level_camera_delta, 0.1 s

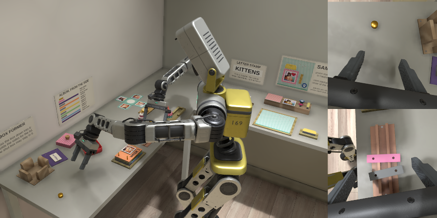R -32 924 1438, -18 86 -47, -93 0 37, 107. L -362 904 1052, -41 83 -39, -68 0 73, 66. Base. Camera 1007, 1 50 86, 100 -3 0

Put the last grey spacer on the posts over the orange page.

R501503503501496501499 L500500500 B500500500
